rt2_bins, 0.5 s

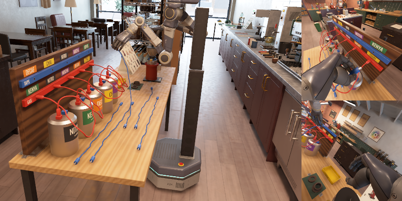R 291 -277 396, 37 30 -88, 78 41 47, 27, tips 15 26 124, 21 67 125, 4 68 126, -13 68 122, -27 70 110. L 463 247 402, 52 -21 -83, -29 -96 6, 11, tips 16 -35 124, 22 -62 126, 4 -61 125, -12 -57 122, -28 -56 109. Base. Camera -45 1987 734, 13 -92 -37, -99 -15 4

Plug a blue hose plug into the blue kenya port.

0 128 128 128 128 128 128 184 128 128 128 128 128 128 128 128 128 128 128 128 128 128 128 191 156 120 120 164 173 254 128 124 126 128 129 127 128 128 128 128 128 128 128 128 128 128 128 128
